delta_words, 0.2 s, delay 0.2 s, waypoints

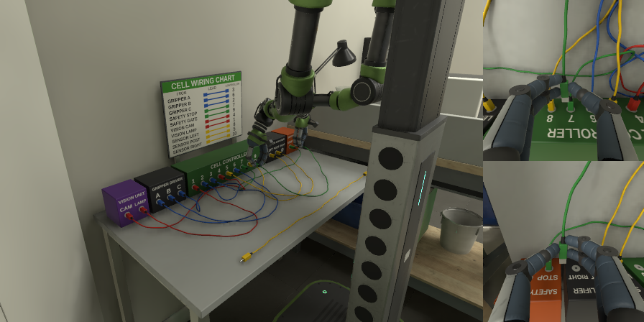R 282 515 1478, -6 100 -1, -61 -4 -79, 8, tips 0 -14 144, 12 11 146, -12 11 146. L 58 519 1248, 1 100 6, -80 4 -60, 8, tips 0 15 145, 12 -11 146, -12 -10 147. Base. Camera 1397, -1 38 93, 100 2 0

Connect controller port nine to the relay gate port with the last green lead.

R right 4 down 3 away 6 tipnear 1 tipleft 1 close 8t500506498i500495498m500496498 L right 4 down 1 away 6 tipaway 0 close 8t500496498i500504499m500504499 B505460501
